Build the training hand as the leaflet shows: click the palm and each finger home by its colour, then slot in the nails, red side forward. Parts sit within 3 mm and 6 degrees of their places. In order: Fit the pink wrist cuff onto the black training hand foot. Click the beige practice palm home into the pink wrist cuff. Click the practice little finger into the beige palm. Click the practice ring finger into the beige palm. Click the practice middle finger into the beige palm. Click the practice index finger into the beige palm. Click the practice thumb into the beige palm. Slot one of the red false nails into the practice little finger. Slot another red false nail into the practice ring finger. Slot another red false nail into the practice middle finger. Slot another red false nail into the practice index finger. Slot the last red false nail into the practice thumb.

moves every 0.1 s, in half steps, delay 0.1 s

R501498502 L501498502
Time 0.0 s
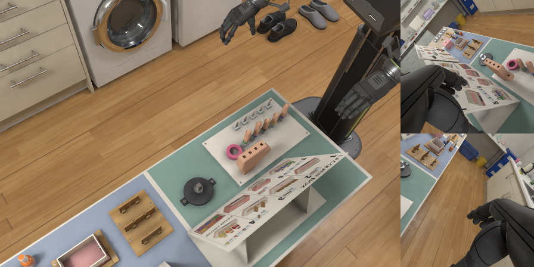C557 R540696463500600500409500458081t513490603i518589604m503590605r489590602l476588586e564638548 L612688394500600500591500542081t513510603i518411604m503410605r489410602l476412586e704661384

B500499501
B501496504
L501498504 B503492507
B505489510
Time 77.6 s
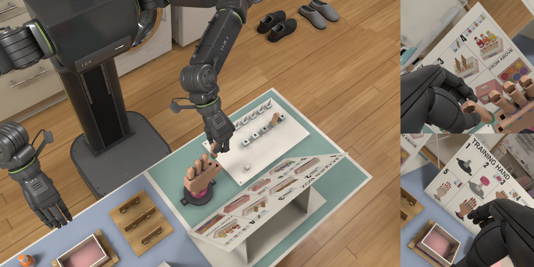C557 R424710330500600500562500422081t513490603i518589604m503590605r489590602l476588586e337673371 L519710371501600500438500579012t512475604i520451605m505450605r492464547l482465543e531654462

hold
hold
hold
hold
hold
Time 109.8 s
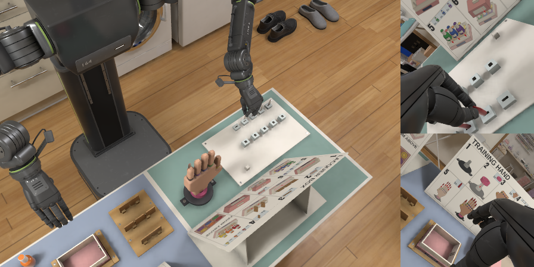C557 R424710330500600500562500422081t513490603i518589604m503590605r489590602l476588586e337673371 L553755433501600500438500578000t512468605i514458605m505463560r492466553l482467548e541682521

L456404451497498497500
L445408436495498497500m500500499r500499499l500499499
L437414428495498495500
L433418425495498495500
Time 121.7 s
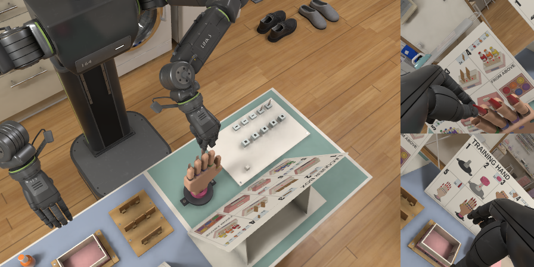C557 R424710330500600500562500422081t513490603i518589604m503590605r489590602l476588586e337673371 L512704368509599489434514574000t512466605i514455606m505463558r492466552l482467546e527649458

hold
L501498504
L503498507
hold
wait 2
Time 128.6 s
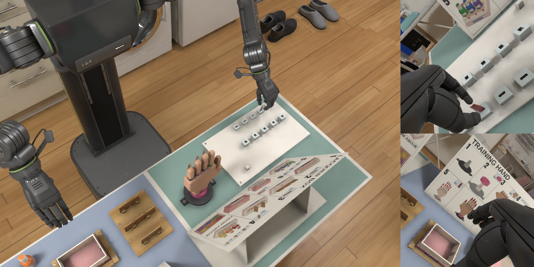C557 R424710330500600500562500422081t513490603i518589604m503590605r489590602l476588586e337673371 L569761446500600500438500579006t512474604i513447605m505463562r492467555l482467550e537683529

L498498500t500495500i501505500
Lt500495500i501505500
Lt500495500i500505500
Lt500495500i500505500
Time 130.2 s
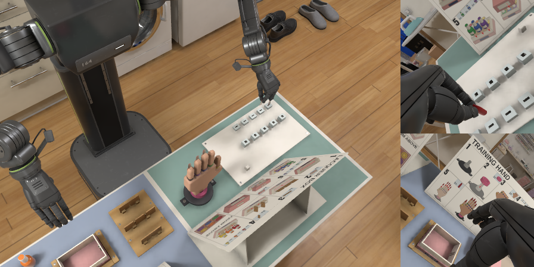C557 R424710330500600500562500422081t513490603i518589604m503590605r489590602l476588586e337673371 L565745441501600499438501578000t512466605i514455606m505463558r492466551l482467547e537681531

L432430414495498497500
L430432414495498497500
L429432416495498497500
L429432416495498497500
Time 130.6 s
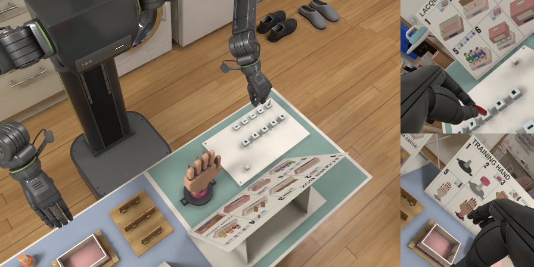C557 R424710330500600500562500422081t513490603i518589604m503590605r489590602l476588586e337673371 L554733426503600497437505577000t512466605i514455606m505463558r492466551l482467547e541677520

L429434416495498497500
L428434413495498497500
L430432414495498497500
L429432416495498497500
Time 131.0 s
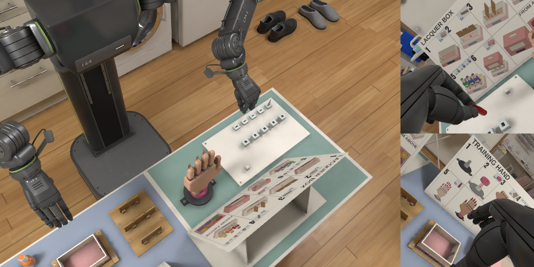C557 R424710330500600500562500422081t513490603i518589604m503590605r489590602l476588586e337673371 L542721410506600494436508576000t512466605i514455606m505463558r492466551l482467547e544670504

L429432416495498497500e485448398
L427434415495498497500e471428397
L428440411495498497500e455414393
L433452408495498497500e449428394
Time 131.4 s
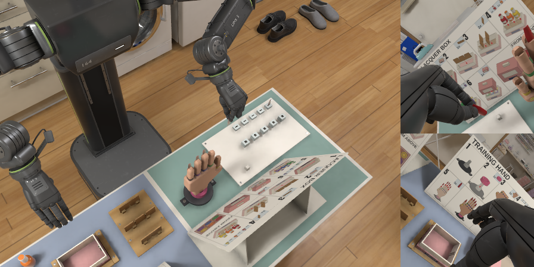C557 R424710330500600500562500422081t513490603i518589604m503590605r489590602l476588586e337673371 L530709394508599491435511575000t512466605i514455606m505463558r492466551l482467547e541661486

L441472410e452458398
L452492417e458486408
L467512439
L482522461
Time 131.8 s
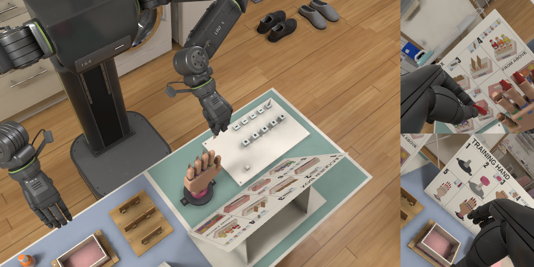C557 R424710330500600500562500422081t513490603i518589604m503590605r489590602l476588586e337673371 L519703378509599490434514574000t512466605i514455606m505463558r492466551l482467547e533651468

L493520484
hold
hold
hold
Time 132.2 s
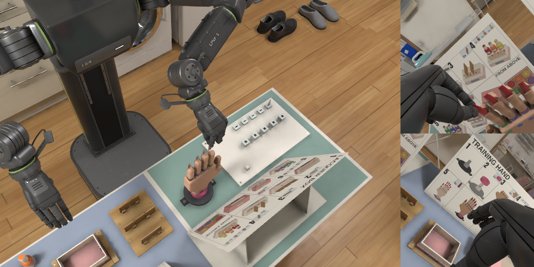C557 R424710330500600500562500422081t513490603i518589604m503590605r489590602l476588586e337673371 L517706373509599490434514574000t512466605i514455606m505463558r492466551l482467547e531653462

hold
L502500500499502498500
L504500499499506498500
L505500497499508498500
L506502499499508498500
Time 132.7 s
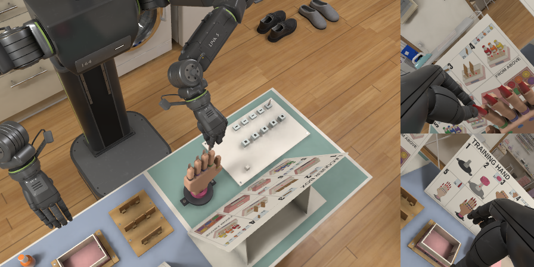C557 R424710330500600500562500422081t513490603i518589604m503590605r489590602l476588586e337673371 L517707372510599489435515575000t512466605i514455606m505463558r492466551l482467547e531653462

L504504499
L502506500
L502508500500502500500
L501510502501500502500
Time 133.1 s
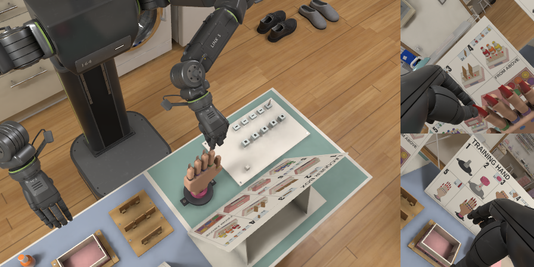C557 R424710330500600500562500422081t513490603i518589604m503590605r489590602l476588586e337673371 L518708371510599488438516577000t512466605i514455606m505463558r492466551l482467547e532654463

L501508502503500503500
L502508500505500505500
L502508499507500506500
L502508499507500506500
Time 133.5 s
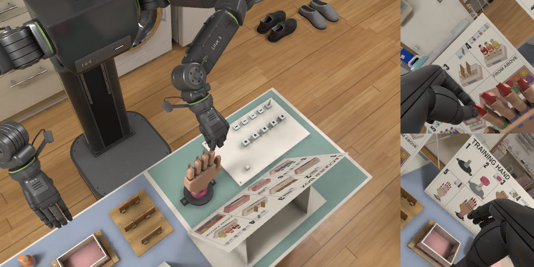C557 R424710330500600500562500422081t513490603i518589604m503590605r489590602l476588586e337673371 L518709371509599490438513577000t512466605i514456606m505463558r492466551l482467547e532655462

hold
hold
hold
Lt501495499i501504499
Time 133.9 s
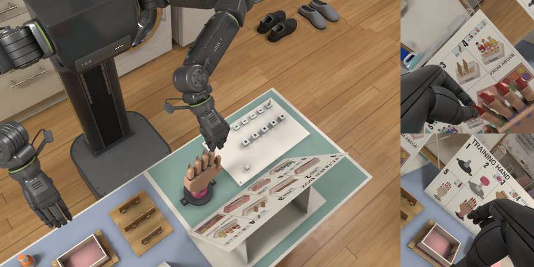C557 R424710330500600500562500422081t513490603i518589604m503590605r489590602l476588586e337673371 L518710371506600493438509578000t512467605i514456606m505463558r492466551l482467547e532655461

Lt500498500i500501500
Lt500501500i500499500
hold
Lt500501499i499497500
Lt500502499i499496500
L501498504t501505499i499491500m500500501r500500501l500500501
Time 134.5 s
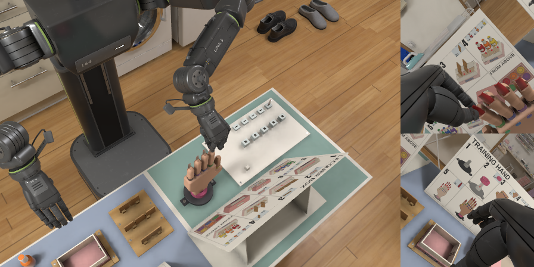C557 R424710330500600500562500422081t513490603i518589604m503590605r489590602l476588586e337673371 L518710371506600493438509578000t511470605i514457605m505463558r492466551l482467547e532656461

Lt501508499i498486499m500500503r500500502
Lt501505500i499491499
Lt500501500i499496500m500501503r500500502l500500501
Lm500500502l500500501
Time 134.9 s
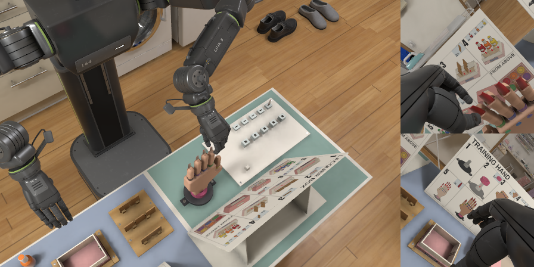C557 R424710330500600500562500422081t513490603i518589604m503590605r489590602l476588586e337673371 L518710371506600493438509578009t512476604i513446605m505463560r492466553l482467547e532655461

Li500501500r500500502l500500501
L501496504l500500501
L501478506l500500501
L505462513l500500501
L514462536e510480537
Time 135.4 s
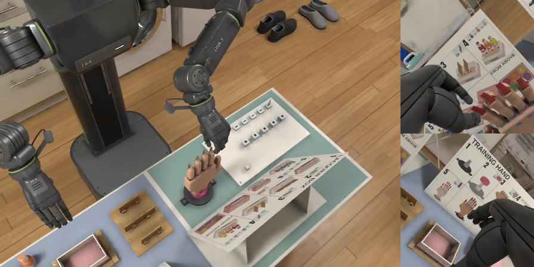C557 R424710330500600500562500422081t513490603i518589604m503590605r489590602l476588586e337673371 L518709371506600493438509578007t512475604i513447605m505463562r492466555l482467549e532655462

L529476562e523486561
L548498587501500502500e534502584
L561518600e540518600
L568538604503500503500e540532604
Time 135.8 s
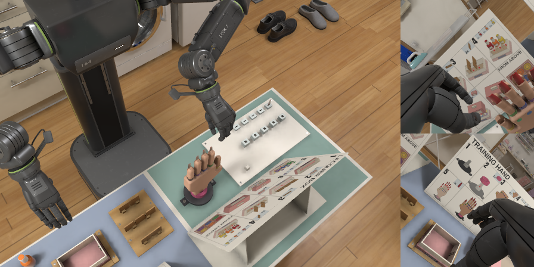C557 R424710330500600500562500422081t513490603i518589604m503590605r489590602l476588586e337673371 L522705380506600493438510578007t512475604i513447605m505463562r492466555l482467550e535653471

L571548601e533536604
L572556599503500503500
L572558597503500503500
L572558595505500503500
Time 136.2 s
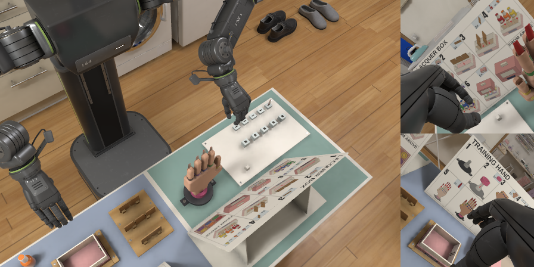C557 R424710330500600500562500422081t513490603i518589604m503590605r489590602l476588586e337673371 L535712397505600494438508578007t512475604i513447605m505463562r492466555l482467550e541659491

L572558595
L572558595504500501500
L572558597504500501500
L572558595504500501500e484540587
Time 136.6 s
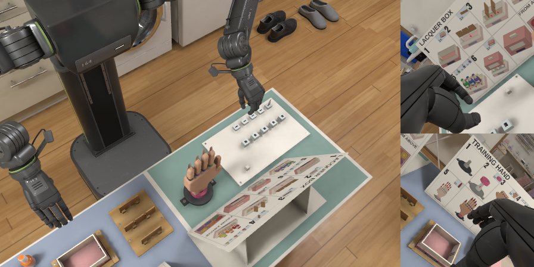C557 R424710330500600500562500422081t513490603i518589604m503590605r489590602l476588586e337673371 L548723414503600496438505578007t512475604i513447605m505463562r492466555l482467550e543668509

L572558595503500503500e479536581
L571556592e478544577
L570556594503500503500
L572558597
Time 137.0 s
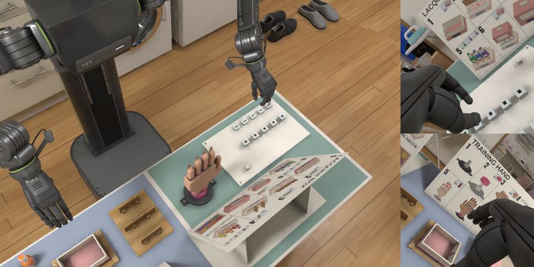C557 R424710330500600500562500422081t513490603i518589604m503590605r489590602l476588586e337673371 L560733430502600498438503579007t512475604i513447605m505463562r492466555l482467550e539676524

L570560594
L562572580502500500500
L548582560
L530580538
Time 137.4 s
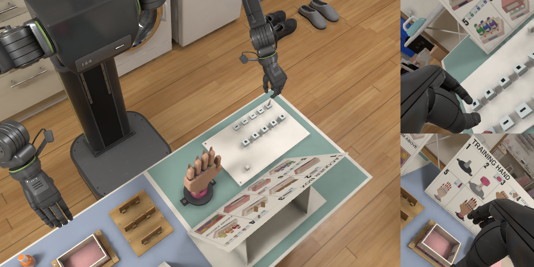C557 R424710330500600500562500422081t513490603i518589604m503590605r489590602l476588586e337673371 L573744447500600499438501579007t512475604i513447605m505463562r492466555l482467550e535682534

L516568518
L504554507
L500542502
L498526501
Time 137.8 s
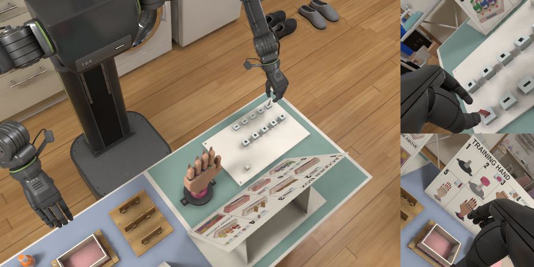C557 R424710330500600500562500422081t513490603i518589604m503590605r489590602l476588586e337673371 L577757451500600500438500579007t512475604i513447605m505463562r492466555l482467550e535683533

L498512501
hold
hold
hold
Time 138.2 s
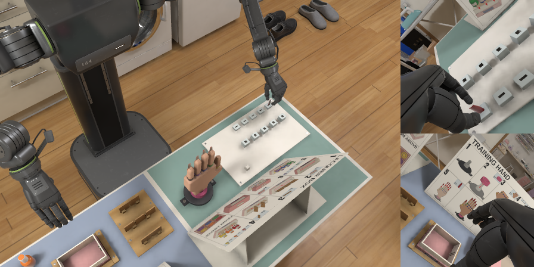C557 R424710330500600500562500422081t513490603i518589604m503590605r489590602l476588586e337673371 L577761451500600500438501579007t512475604i513447605m505463562r492466555l482467550e536684532

hold
hold
L498498500
hold
hold
L498498500
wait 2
Lt500495500i500504500
hold
Lt500495500i500504500
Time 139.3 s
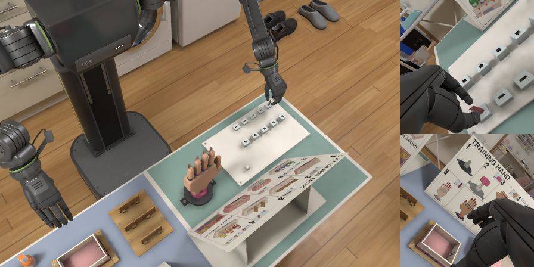C557 R424710330500600500562500422081t513490603i518589604m503590605r489590602l476588586e337673371 L577761451501600500438501579004t512473604i513449605m505463562r492466555l482467550e536684532

Lt500496500i500505500
Lt500496500
Lt500496500i500505500
Lt500495500i501505500
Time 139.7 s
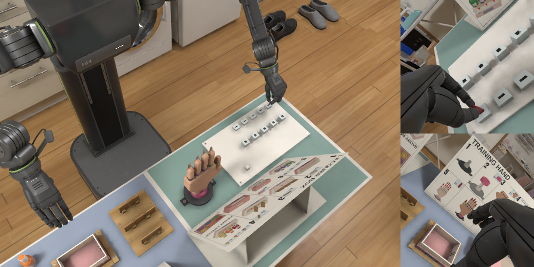C557 R424710330500600500562500422081t513490603i518589604m503590605r489590602l476588586e337673371 L577761451501600500438501579000t512467605i513453606m505463562r492466555l482467550e536684532

Lt501497499i501504499
Lt501496498i501505498m500500498r500500498l501500499
Lm500500497l501500498
L498492501i500501499r500500497
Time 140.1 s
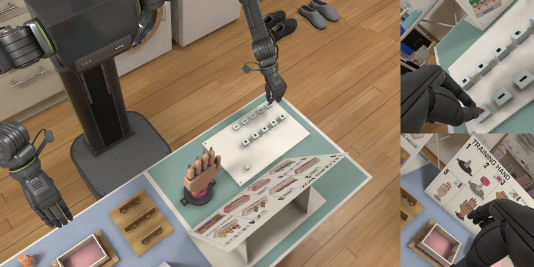C557 R424710330500600500562500422081t513490603i518589604m503590605r489590602l476588586e337673371 L577761451501600500438501579000t513468605i514457605m505463561r492466554l482467549e536684532

L498478501i500500499m500500497l500500498
L495456497
L490432491
L475420474i500500499r499499499
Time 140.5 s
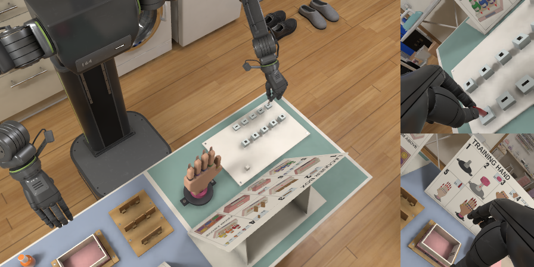C557 R424710330500600500562500422081t513490603i518589604m503590605r489590602l476588586e337673371 L576756451501600500438501579000t513468605i514457605m505463558r492466552l482467547e535683533

L454418448499498498500
L438426424497498497500
L427438409495496497500
L422446404495496497500
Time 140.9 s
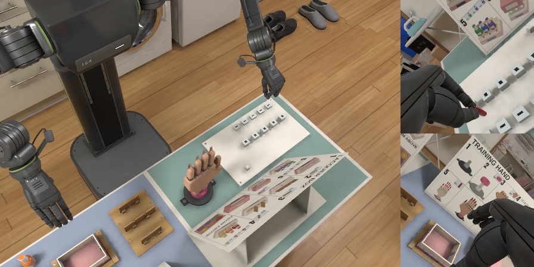C557 R424710330500600500562500422081t513490603i518589604m503590605r489590602l476588586e337673371 L569743441502600498437503578000t513468605i514457605m505463557r491465551l482467547e536682532

L418450403495498497500
L418450403495498497500e529468412
L418452403495498497500
L418450403493498494500
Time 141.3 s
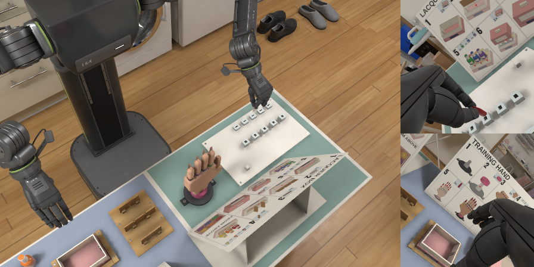C557 R424710330500600500562500422081t513490603i518589604m503590605r489590602l476588586e337673371 L555734423504600496436506577000t513468605i514457605m505463557r491465551l482467547e541678520

L418450403493498496500
L418450403493498496500
L418452403495498497500e499460381
L418454401495498497500
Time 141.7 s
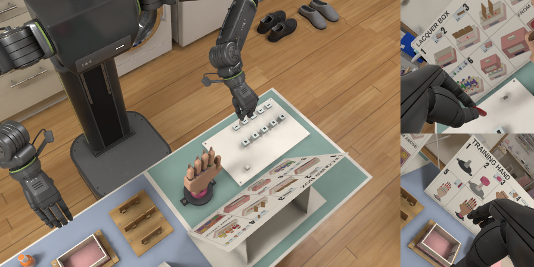C557 R424710330500600500562500422081t513490603i518589604m503590605r489590602l476588586e337673371 L541725406507599492435511575000t513468605i514457605m505463557r491465551l482467547e544672502

L421458399495498497500
L427470401495498497500
L436488403
L453506419e471500405
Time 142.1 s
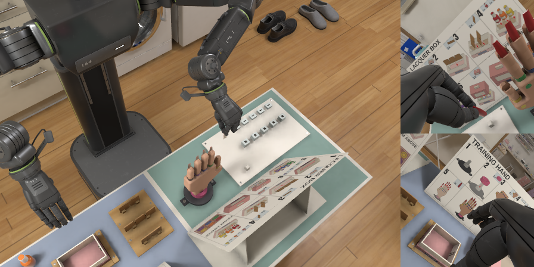C557 R424710330500600500562500422081t513490603i518589604m503590605r489590602l476588586e337673371 L528719387509599490434514574000t513468605i514457605m505463557r491465551l482467547e542666480

L472520444e478504435
L486522470
hold
L500506500
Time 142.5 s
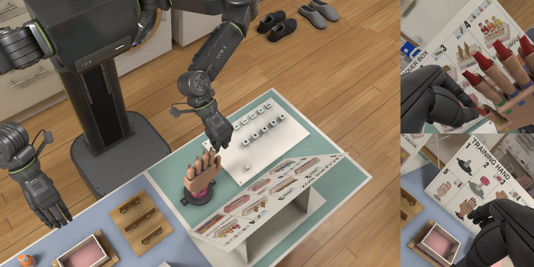C557 R424710330500600500562500422081t513490603i518589604m503590605r489590602l476588586e337673371 L522722377510599490434514574000t513468605i514457605m505463557r491465551l482467547e538667467

hold
hold
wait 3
L501498504
L503498505
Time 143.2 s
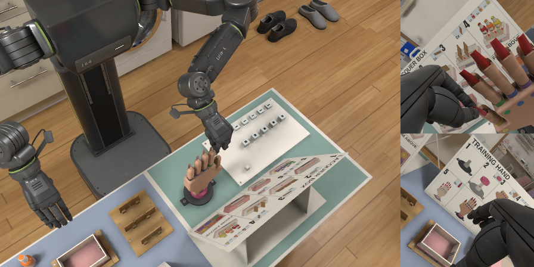C557 R424710330500600500562500422081t513490603i518589604m503590605r489590602l476588586e337673371 L522722377509599489434514574000t513468605i514457605m505463557r491465551l482467547e537667466

hold
hold
hold
L502500500502502500500
L502500499502504500500
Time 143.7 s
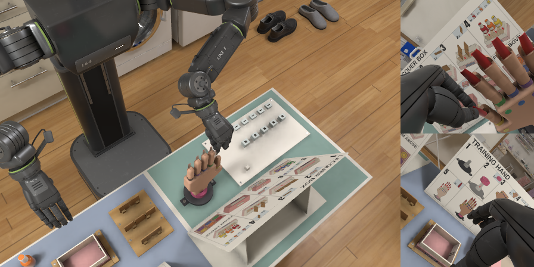C557 R424710330500600500562500422081t513490603i518589604m503590605r489590602l476588586e337673371 L523722377509599489434514574000t513468605i514457605m505463557r491465551l482467547e538667466

L503500495502506500500
L503500495
L503502497500504500500
L502506499
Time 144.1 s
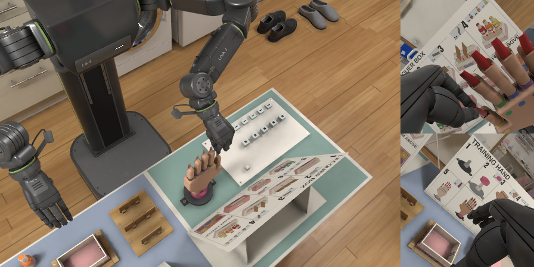C557 R424710330500600500562500422081t513490603i518589604m503590605r489590602l476588586e337673371 L523722376509599490436513576000t513468605i514457605m505463557r491465551l482467547e537667466

L502508500500502500500
L501510502502502500500
L501510502503500503500
L502510500507500506500
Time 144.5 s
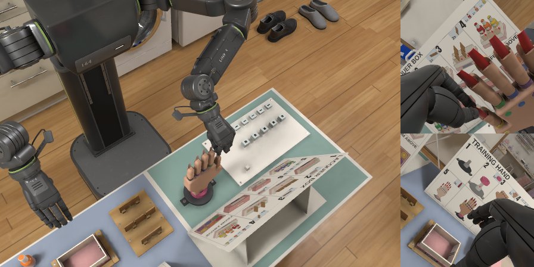C557 R424710330500600500562500422081t513490603i518589604m503590605r489590602l476588586e337673371 L524724376509599490437513577000t513468605i514457605m505463557r491465551l482467547e538668466

L502508500507500506500
L502506499507500506500
L502504500
hold
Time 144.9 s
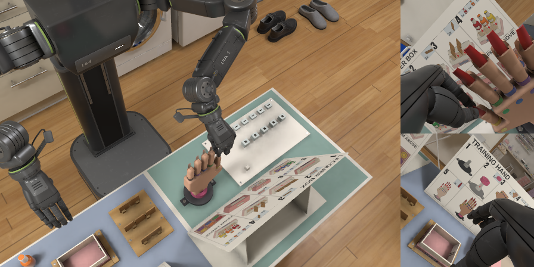C557 R424710330500600500562500422081t513490603i518589604m503590605r489590602l476588586e337673371 L524725375506600495437508577000t513468605i514457605m505463557r491465551l482467547e537669465

hold
Lt501495499
Lt500498499
Lt500501500i500499500
Lt500501500i500498501
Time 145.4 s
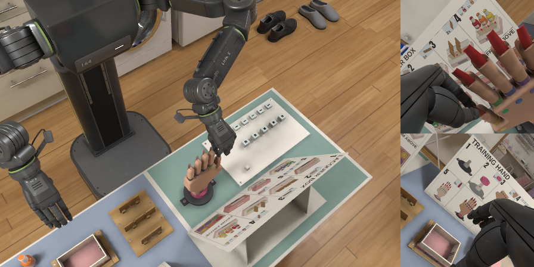C557 R424710330500600500562500422081t513490603i518589604m503590605r489590602l476588586e337673371 L524726375505600495437507577000t513469605i514458605m505463557r491465551l482467547e537669465

Lt500501500i499497501
Lt500502500i499496501
Lt500505500i499492501m500500501r500500501l500500501
Lt500511499i499487500m500500503r500500502
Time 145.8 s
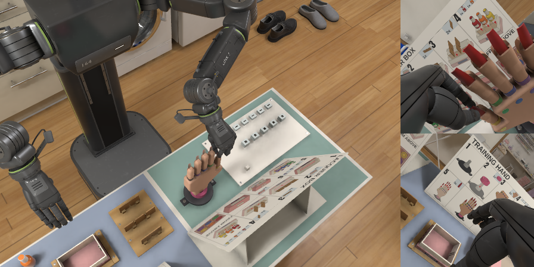C557 R424710330500600500562500422081t513490603i518589604m503590605r489590602l476588586e337673371 L524726375505600495437507577000t513472605i514456606m505463557r491465551l482467547e537669465

Lt500514500i499483500m500500504
Lt500514500i499483499r500500502l500500501
Lt500508500l500500501
Lt500502499i500494499m500500501l500500501
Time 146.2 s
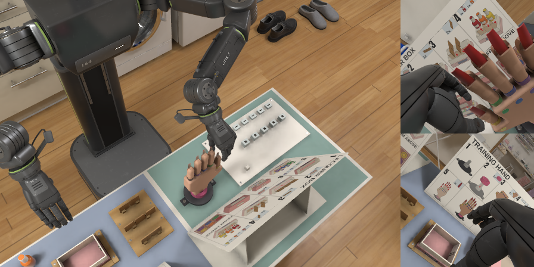C557 R424710330500600500562500422081t513490603i518589604m503590605r489590602l476588586e337673371 L524726375505600495437507577024t513486605i513438606m505463561r491465554l482467548e537669465

Lr500500501l500500501
Lt500499500
Ll501500501
Lr500501501
L501494502
L499478504
